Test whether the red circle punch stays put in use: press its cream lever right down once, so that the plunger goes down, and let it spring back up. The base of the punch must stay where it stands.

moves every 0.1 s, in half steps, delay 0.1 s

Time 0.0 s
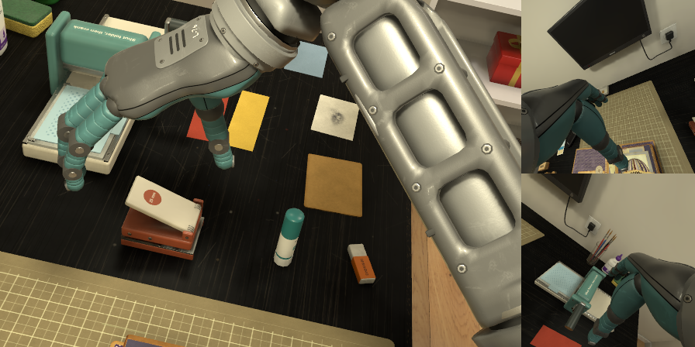C544 R488605467499600500401499512096t515488623i521606624m504606625r487607622e574587527 L488591348498600501599501513096t515512623i521394624m504394625r487393622e566581286

hold
Lt507496501i500497499m500499500
Lt537474501i501491496m500491499r500496499
Lt558443487i503475486m500478495r499487495
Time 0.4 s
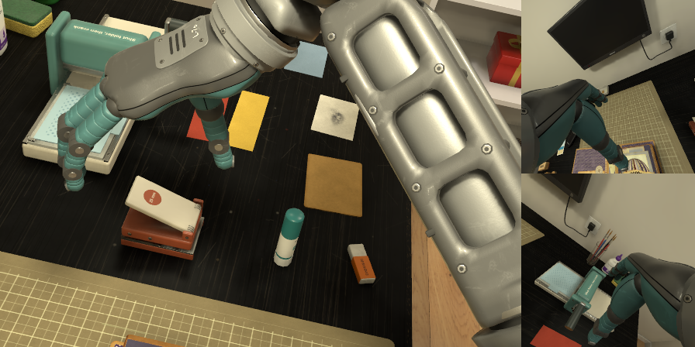C544 R488605467499600500401499512096t515488623i521606624m504606625r487607622e574587527 L488591348498600501599501513096t526506625i521392623m504392625r487392621e566581286

Lt551418467i505469479m500461482r497472485
Lt512411453i505470475m500464479r496469480
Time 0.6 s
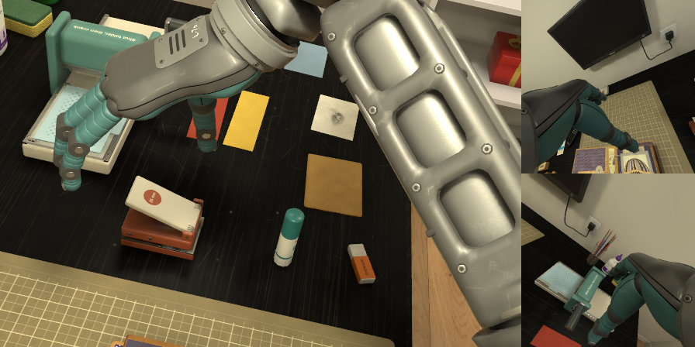C544 R488605467499600500401499512096t515488623i521606624m504606625r487607622e574587527 L488591348498600501599501513083t563477620i523379617m504378623r487385619e566581286

Lt487436463m500480487r496478484
Li501496496m501493493r498491492
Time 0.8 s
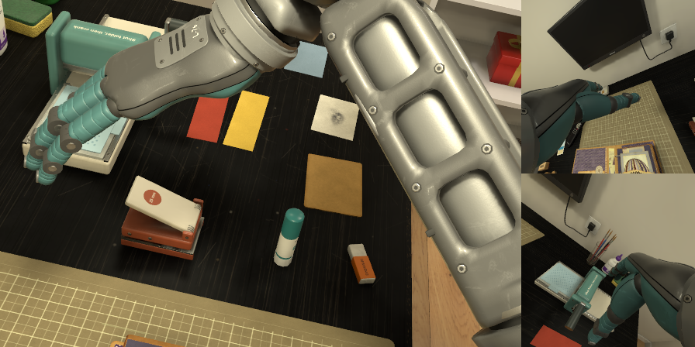C544 R488605467499600500401499512096t515488623i521606624m504606625r487607622e574587527 L488591348498600501599501513047t576418587i526361602m504352608r484363605e566581286

Lt489491495i499502502m500501500
Lt495506506i493525519m500525515r500509508
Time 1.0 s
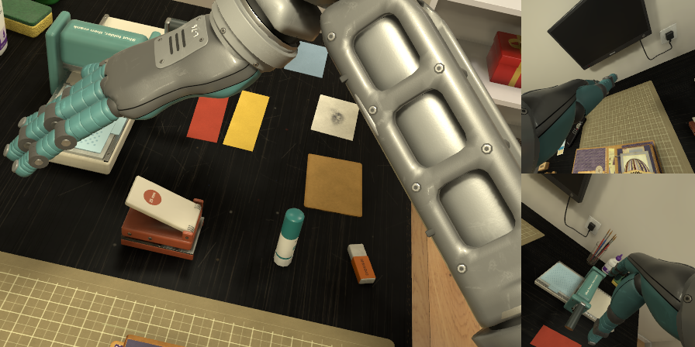C544 R488605467499600500401499512096t515488623i521606624m504606625r487607622e574587527 L488591348498600501599501513030t562400576i526359601m504350606r483358601e566581286

Lt492520512i490559528m499572516r502555520
Lt482534511i492580521m501599482r506593496
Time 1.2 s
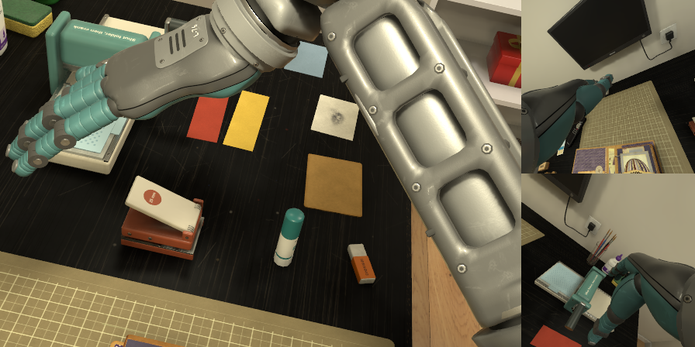C544 R488605467499600500401499512096t515488623i521606624m504606625r487607622e574587527 L488591348498600501599501513020t558403580i522372612m504364615r483363606e566581286

Lt470543501i497566507m502578455r507586462
Lt472537494i500536498m502536454r504548447
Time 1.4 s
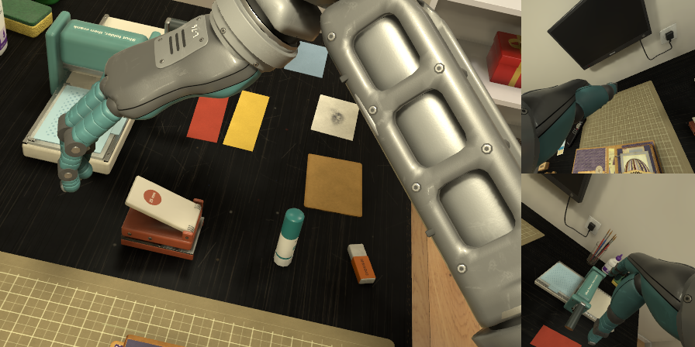C544 R488605467499600500401499512096t515488623i521606624m504606625r487607622e574587527 L488591348498600501599501513000t547423589i516426629m505439610r488433614e566581286

Lt481523493i501511498
Lt492510496i500503499
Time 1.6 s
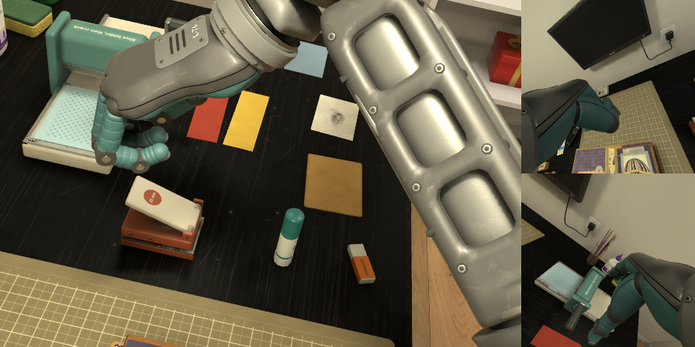C544 R488605467499600500401499512096t515488623i521606624m504606625r487607622e574587527 L488591348498600501599501513000t529448585i516446626m506456578r490459574e566581286

Lt496503497i501503499r500500496
L502508515500498504500t497503498i500502499
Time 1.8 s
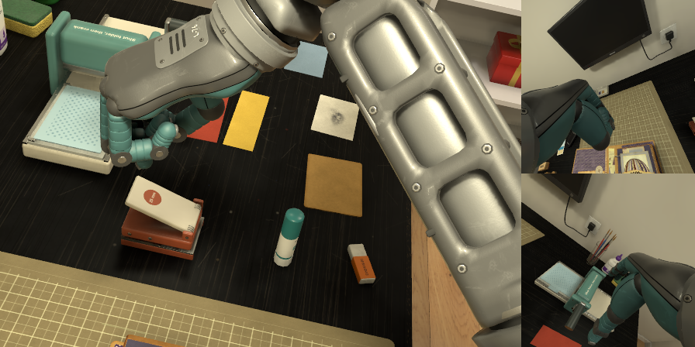C544 R488605467499600500401499512096t515488623i521606624m504606625r487607622e574587527 L488591348498600501599501513000t524453582i517448626m506457575r490460568e566581286

L505522538497496510500i500504499
L507542565495494516500
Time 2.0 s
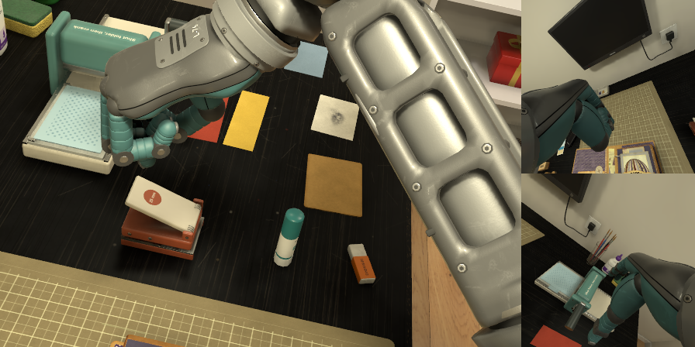C544 R488605467499600500401499512096t515488623i521606624m504606625r487607622e574587527 L489593351495600500599505515000t522455580i517450625m506457575r490460566e565582286

L510556585494492522500
L511564595492490525500
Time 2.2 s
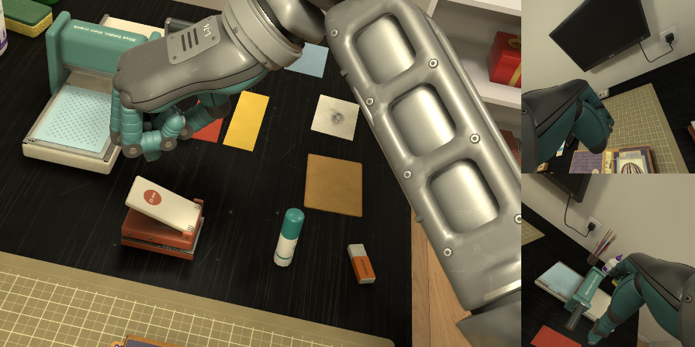C544 R488605467499600500401499512096t515488623i521606624m504606625r487607622e574587527 L489597357490599499598510517000t521456580i517452625m506457575r490460566e561585290

L511568595492490525500
L508572591493490526500
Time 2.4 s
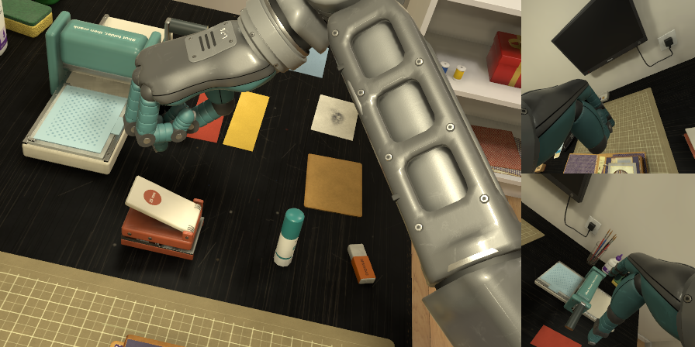C544 R488605467499600500401499512096t515488623i521606624m504606625r487607622e574587527 L490604367481598495596520520000t521456580i517452625m506457575r490460566e556589295

L509574587493490526500e452522560
L506576579493492524500e453504563
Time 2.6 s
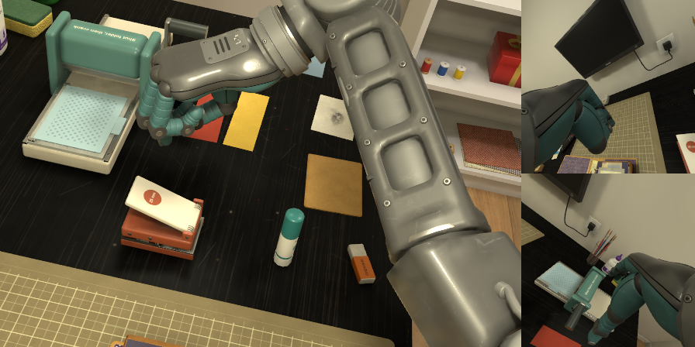C544 R488605467499600500401499512096t515488623i521606624m504606625r487607622e573587527 L491614379470595491592531524000t521456580i517452624m506457575r490460566e551592302

L502572567494492522500e456494562
L500574558495492520500e454474565
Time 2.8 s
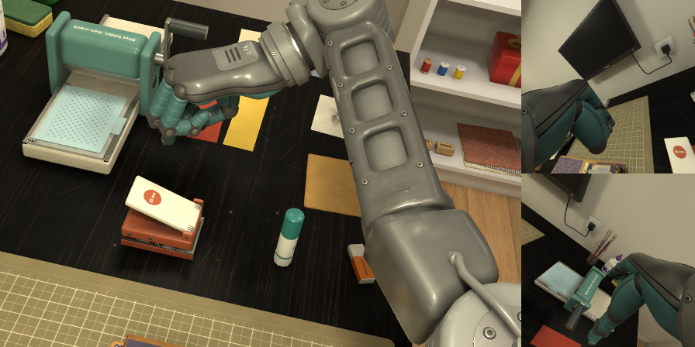C544 R488605467499600500401499512096t515488623i521606624m504606625r487607622e574587527 L491620385464593488589538525000t521456580i517452624m506457575r490460566e546592308

L499578553495492520500e448444574
L495582544492492521500e450444587
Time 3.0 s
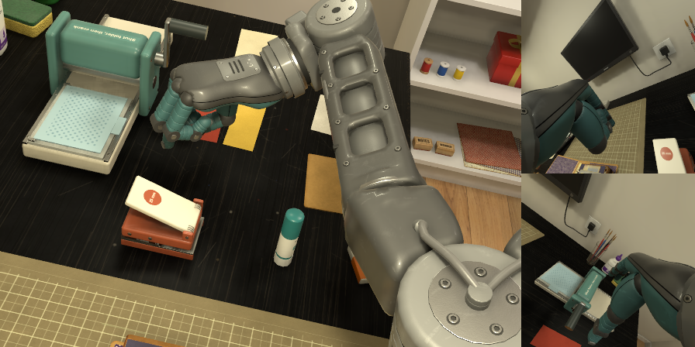C544 R488605467499600500401499512096t515488623i521606624m504606625r487607622e574587527 L490628391458589486585545527000t521456580i517452624m506457575r490460566e541587316

L494582534493492519500e459458592
L494580525494492517500e470484585
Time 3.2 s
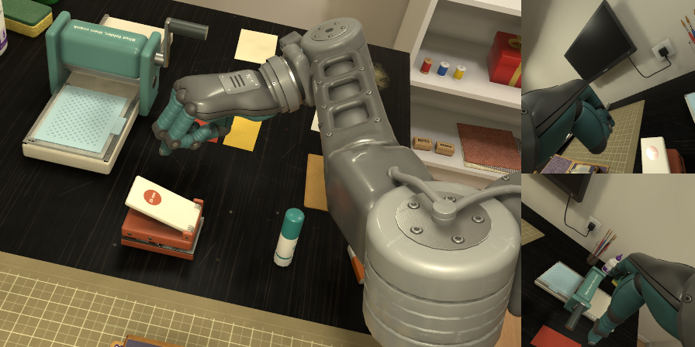C544 R488605467499600500401499512096t515488623i521606624m504606625r487607622e573587527 L489636395451585482581552528000t521456580i517452624m506457575r490460566e536582326

L493566515495494516500e480496572
L495550509497496512500e488500551
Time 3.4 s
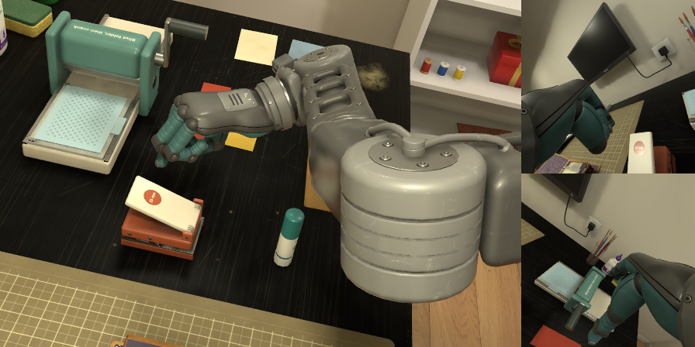C544 R488605467499600500401499512096t515488623i521606624m504606625r487607622e573587527 L489644398447582479576558529000t521456580i517452624m506457575r490460566e534582334

L496528502e495504527
Le498504511
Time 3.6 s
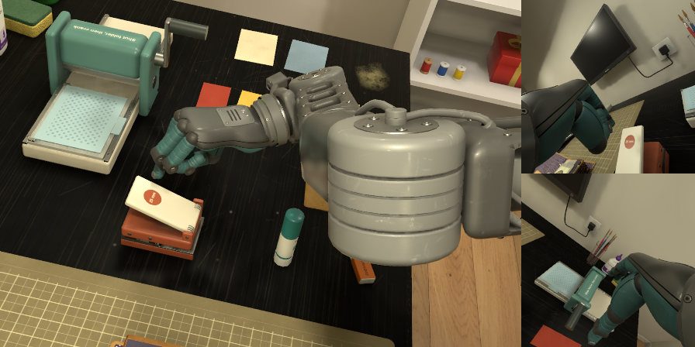C544 R488605467499600500401499512096t515488623i521606624m504606625r487607622e573587527 L488649398443579477574561530000t521456580i517452624m506457575r490460566e533582337

L501504498500500500500
hold
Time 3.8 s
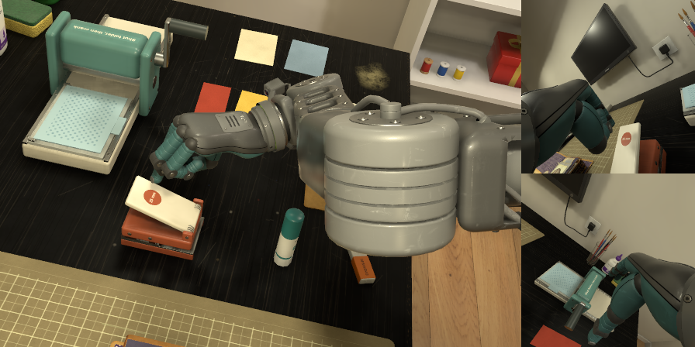C544 R488605467499600500401499512096t515488623i521606624m504606625r487607622e574587527 L488649398443579477573561530000t521456580i517452624m506457575r490460566e533582337

hold
L495516501
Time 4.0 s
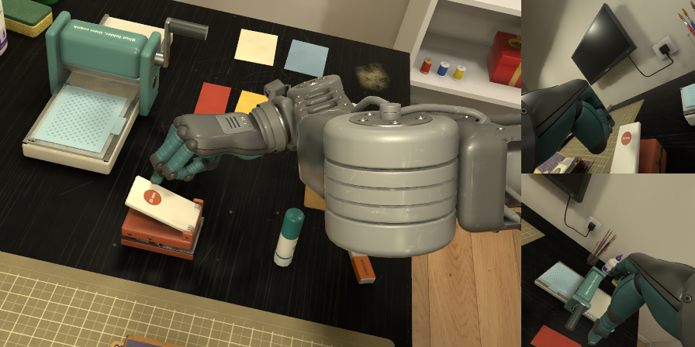C544 R488605467499600500401499512096t515488623i521606624m504606625r487607622e574587527 L488650398443579477573561530000t521456580i517452624m506457575r490460566e533582337

L486536501e498508520
L483542501
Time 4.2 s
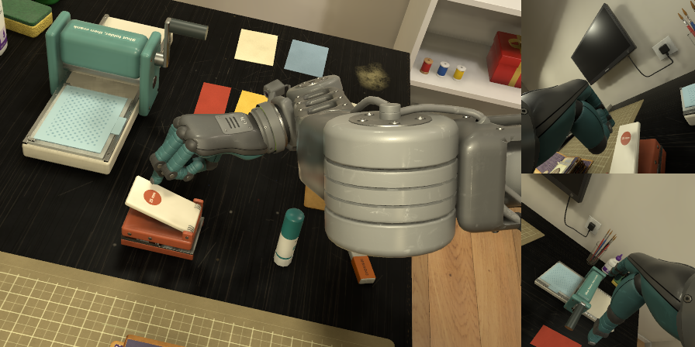C544 R488605467499600500401499512096t515488623i521606624m504606625r487607622e574587527 L487652398443579477573561530000t521456580i517452624m506457575r490460566e533583339

L487532502
L493526500
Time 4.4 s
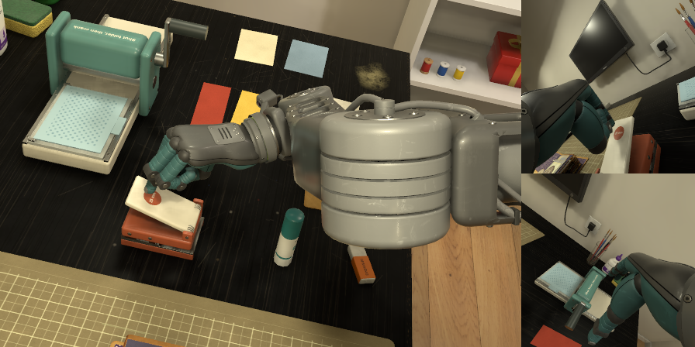C544 R488605467499600500401499512096t515488623i521606624m504606625r487607622e574587527 L485657398443579477573561530000t521456580i517452624m506457575r490460566e533585341

L496524502
L498522503e499506518
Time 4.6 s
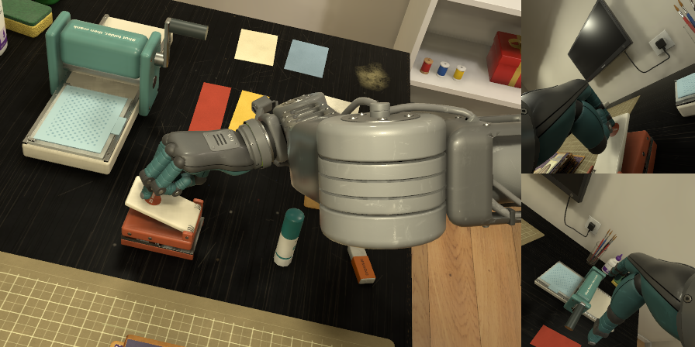C544 R488605467499600500401499512096t515488623i521606624m504606625r487607622e574587527 L484658398443579477573561530000t521456580i517452625m506457575r490460566e533586342

L498522503
L499522502
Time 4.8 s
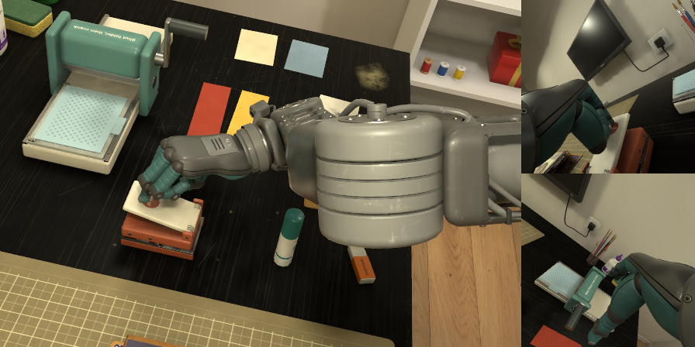C544 R488605467499600500401499512096t515488623i521606624m504606625r487607622e574587527 L484661399443579477573561530000t521456580i517451625m506457575r490460566e533586343

L502524501
L503524502
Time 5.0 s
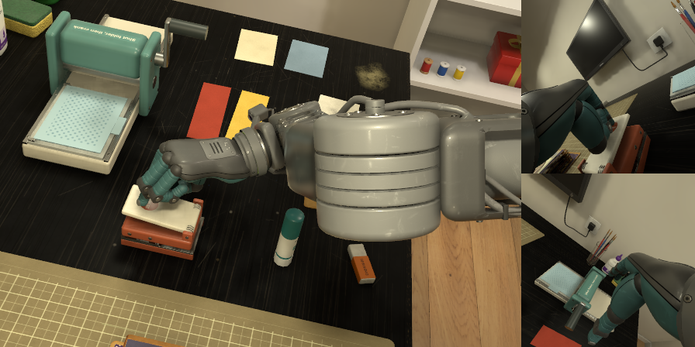C544 R488605467499600500401499512096t515488623i521606624m504606625r487607622e574587527 L484663399443579477573561530000t521456580i517450625m506457575r490460566e533587344

L503526502i501503499
L504522500i501504499
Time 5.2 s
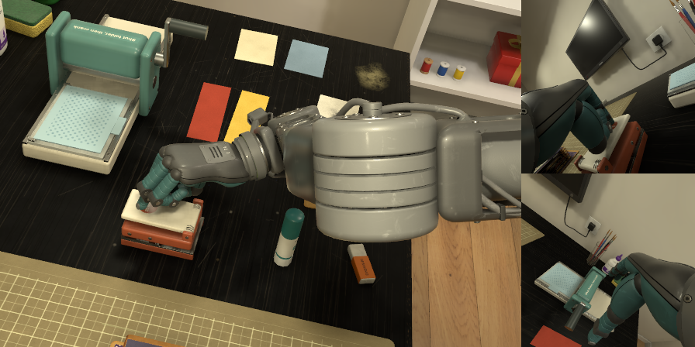C544 R488605467499600500401499512096t515488623i521606624m504606625r487607622e574587527 L484664399443579477573562530000t521456580i517449626m506457575r490460566e533588345

Li501506498
Li501506498
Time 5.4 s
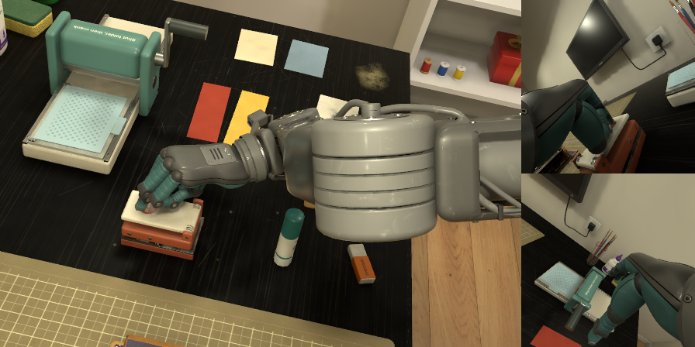C544 R488605467499600500401499512096t515488623i521606624m504606625r487607622e574587527 L484665399442578477573562530000t521456580i516447626m506457575r490460566e533589345

Li501507498
Le500500504
L501504498e497482510
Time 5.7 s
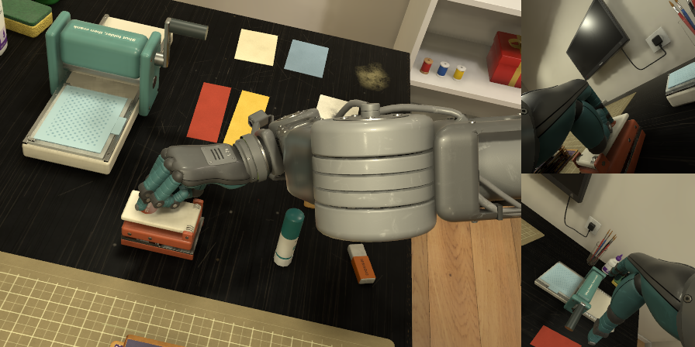C544 R488605467499600500401499512096t515488623i521606624m504606625r487607622e574587527 L484665400442578477572562530000t521456580i516446626m506457575r490460566e533588345

L498486496i502509497e495466509
L503466495i502510497e496458500
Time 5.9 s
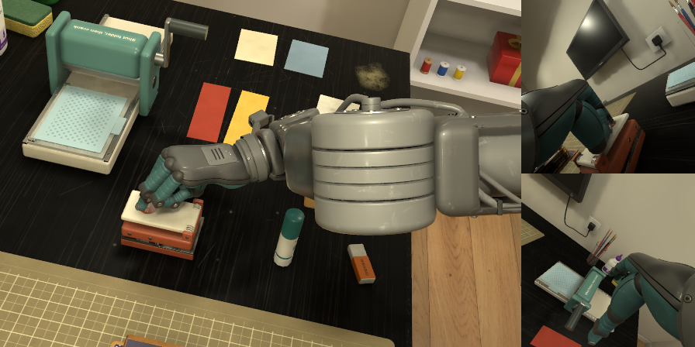C544 R488605467499600500401499512096t515488623i521606624m504606625r487607622e574587527 L484664399443579477573562530000t521456580i517448626m506457575r490460566e532585346

L510452495i502510496e497454493
L518442497i501509497e497440498
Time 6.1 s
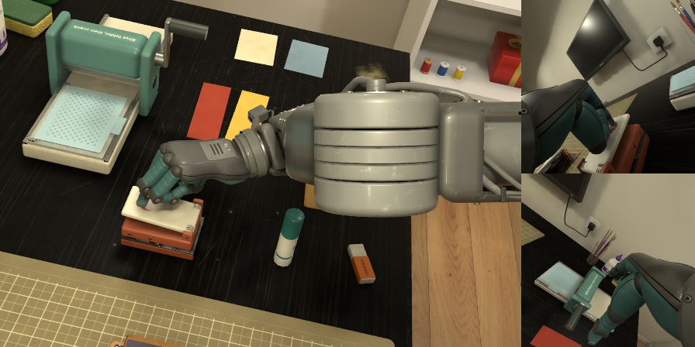C544 R488605467499600500401499512096t515488623i521606624m504606625r487607622e574587527 L485658399443579477573561530000t521456580i518454624m506457575r490460566e532580346

L526430499e500436496
L532416505i499498501e503432495
